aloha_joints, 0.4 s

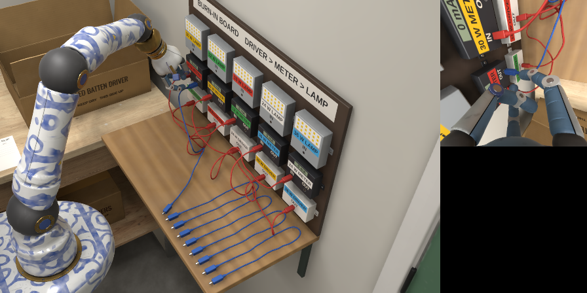R joints -12 22 26 89 -37 49 -88, 591 248 184, 53 0 -85, -66 63 -41, 29, tips 0 29 102, 17 10 147, -17 10 147. Torso joints 527. Base. Camera 25 -831 1053, 40 61 -68, 85 -53 2
[-0.211, 0.383, 0.456, 1.557, -0.644, 0.849, -1.528, 0.21, 0.000, 0.029, 0.102, 0.017, 0.010, 0.147, -0.017, 0.010, 0.147, 0.527, 0.000, 0.000, 0.000]

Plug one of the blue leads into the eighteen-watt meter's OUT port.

[-0.156, 0.440, 0.534, 1.578, -0.769, 0.806, -2.082, 0.21, 0.000, 0.029, 0.102, 0.017, 0.010, 0.146, -0.017, 0.010, 0.146, 0.527, 0.000, 0.000, 0.000]
